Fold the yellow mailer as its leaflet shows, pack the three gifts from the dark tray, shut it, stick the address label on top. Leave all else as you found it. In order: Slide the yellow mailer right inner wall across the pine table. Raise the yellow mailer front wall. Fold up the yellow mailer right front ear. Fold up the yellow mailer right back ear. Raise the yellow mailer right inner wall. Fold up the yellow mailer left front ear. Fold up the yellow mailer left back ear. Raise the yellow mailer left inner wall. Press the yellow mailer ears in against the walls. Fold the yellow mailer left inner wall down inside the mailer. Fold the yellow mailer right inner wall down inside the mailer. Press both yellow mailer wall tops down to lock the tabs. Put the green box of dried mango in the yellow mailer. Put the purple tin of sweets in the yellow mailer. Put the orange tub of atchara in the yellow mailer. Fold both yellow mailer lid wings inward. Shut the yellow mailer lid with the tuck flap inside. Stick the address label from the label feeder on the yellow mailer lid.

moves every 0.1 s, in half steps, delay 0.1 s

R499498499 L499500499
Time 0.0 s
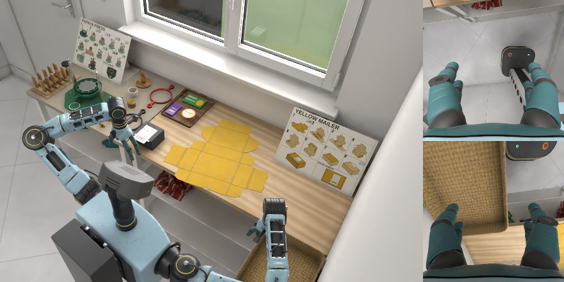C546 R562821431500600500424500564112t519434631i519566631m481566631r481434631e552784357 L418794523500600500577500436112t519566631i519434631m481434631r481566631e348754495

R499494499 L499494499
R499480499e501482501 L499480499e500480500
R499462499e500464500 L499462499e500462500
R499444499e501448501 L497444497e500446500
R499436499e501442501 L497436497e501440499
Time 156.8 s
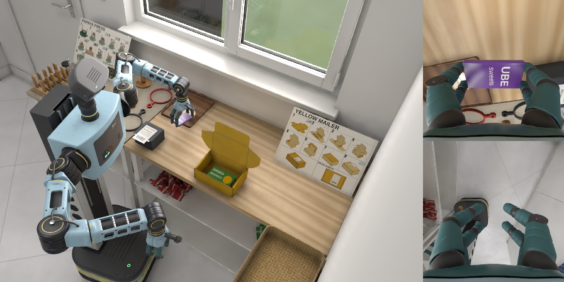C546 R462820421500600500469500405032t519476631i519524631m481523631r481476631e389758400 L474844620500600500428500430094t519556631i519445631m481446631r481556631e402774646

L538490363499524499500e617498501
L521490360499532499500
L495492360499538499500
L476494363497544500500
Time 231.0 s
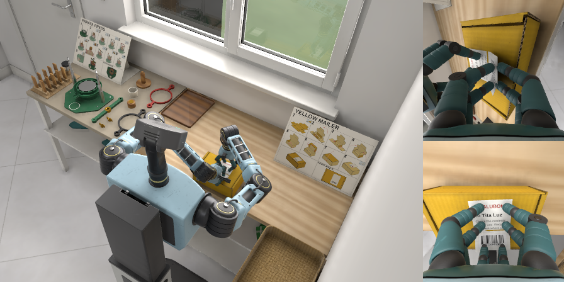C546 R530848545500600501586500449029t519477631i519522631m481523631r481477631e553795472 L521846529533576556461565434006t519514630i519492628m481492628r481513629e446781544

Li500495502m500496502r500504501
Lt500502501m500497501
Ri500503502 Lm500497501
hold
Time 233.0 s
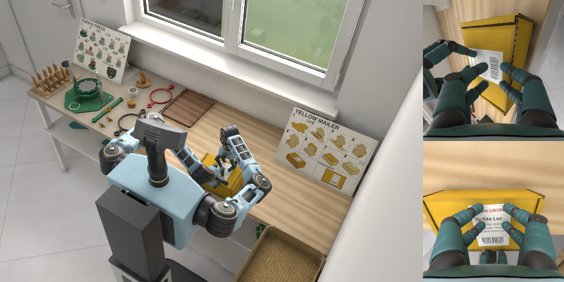C546 R530848545500600501586500449031t518476631i519524631m481523631r481477631e554795472 L518844525533576556461565435022t519519631i519481631m481482631r481520631e446781543

Rt501499500 L500500500
hold
L496494499
L477472497
R500508497 L456446496
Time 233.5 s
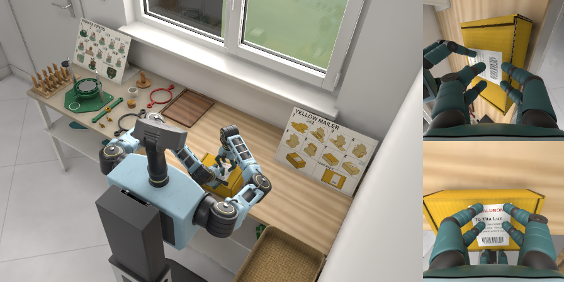C546 R530848545500600501586500450031t519476631i519523631m481523631r481477631e553795472 L518844525533576556461565434024t519520631i519480631m481480631r481520631e446780544

R497490494t500500501 L432434506494498503500
R493472487 L418436520492498506500
R483468472t500501500 L408448536484498510500
R473472453i500499499 L404456546482498513500
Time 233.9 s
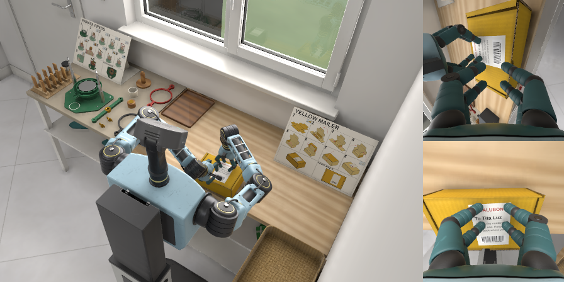C546 R530846545500600500586500449034t519476632i519525632m481523631r481477631e555794471 L507834526532579553460562432024t519520631i519480631m481480631r481520631e434774549

R467484442i500498499e518520473 L403464553477498514500
R466494438 L404466560476498516500
R469510444i500498500 L404470563473498516500
R474524452497498500500i500499500 L404470563473498516500
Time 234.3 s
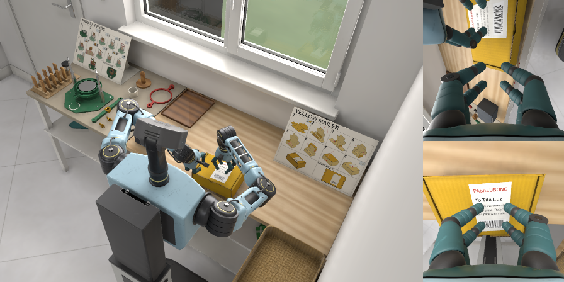C546 R525843536500600501586500449031t519477631i519524631m481523631r481477631e558798466 L491828535525587543456550425024t519520631i519480631m481480631r481520631e411768551

R483528469 L405470561473498516500
R491524483 L410472557476498516500
R497516494500500500500 L436480541483500511500
R500514497 L465488521490500507500
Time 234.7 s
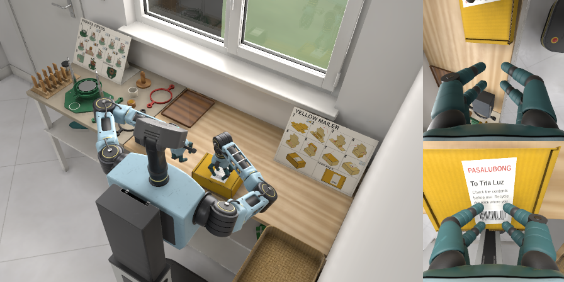C546 R522847531500600500587500450030t519477631i519523631m481523631r481477631e559800465 L476824545518594530453534419024t519520631i519480631m481480631r481520631e391766546

hold
R503498497
R508462491
R520420486e524464501
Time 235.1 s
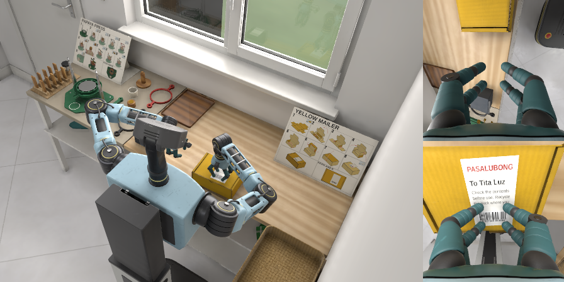C546 R522848531500600500587500450030t519476631i519523631m481523631r481477631e559800464 L473823547516595527453531418024t519520631i519480631m481480631r481520631e390766546

R545402469e555436484
R572408450e573430460
R595426436e580436436
R606436428e578440419
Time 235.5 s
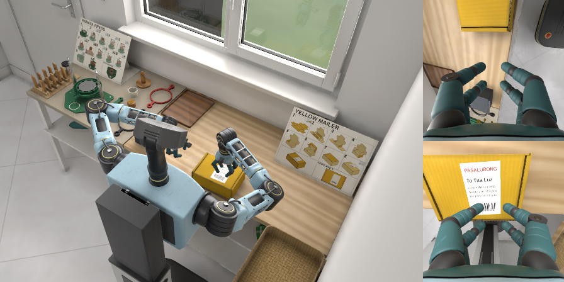C546 R530834526501600501587500450030t519477631i519523631m481523631r481477631e569790459 L473823547516595527453531418024t519520631i519480631m481480631r481520631e390766546

R611444425e568448412
R611446425
R611446425
R604448429
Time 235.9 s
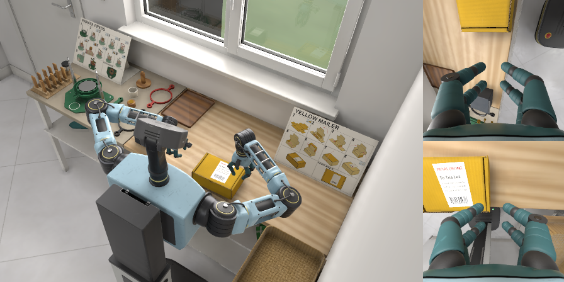C546 R548824514500600501587500450030t519477631i519523631m481523631r481477631e580783443 L473823547516595527453531418024t519520631i519480631m481480631r481520631e390766546

R575464447
R541480470
hold
hold
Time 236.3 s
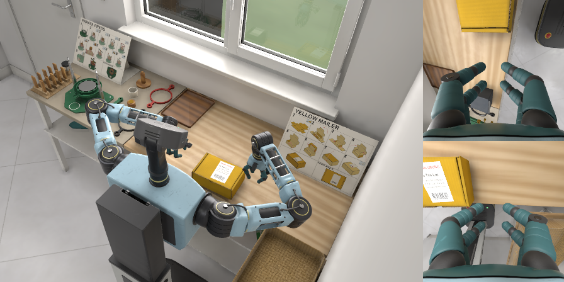C546 R560819507500600501587500450030t519477631i519523631m481523631r481477631e583780435 L473823547515595527453531418024t519520631i519480631m481480631r481520631e390766546

hold
hold
hold
hold
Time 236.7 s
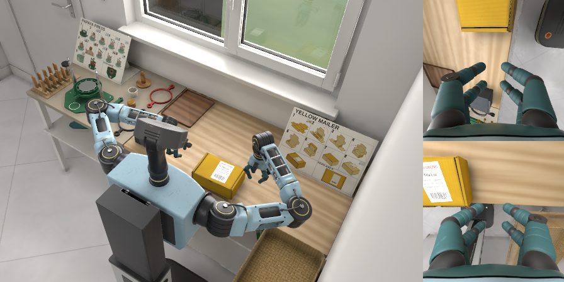C546 R560819507500600500587500450030t519477631i519523631m481523631r481477631e583780435 L473823547515595527453531418024t519520631i519480631m481480631r481520631e390766546

hold
hold
hold
hold
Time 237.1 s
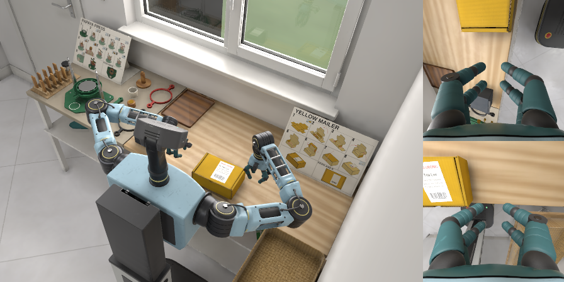C546 R560819507500600500587500450030t519477631i519523631m481523631r481477631e583780435 L473823547515595527453531418024t519520631i519480631m481480631r481520631e390766546

hold
hold
hold
hold
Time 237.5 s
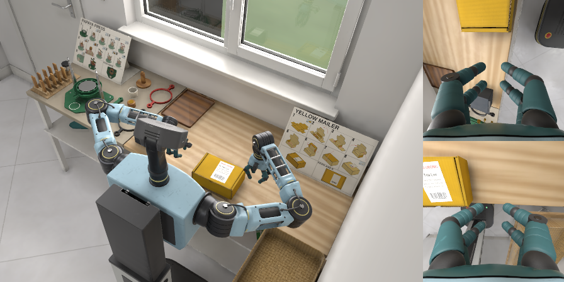C546 R560819507500600500587500450030t519477631i519523631m481523631r481477631e583780435 L473823547515595527453531418024t519520631i519480631m481480631r481520631e390766546

done
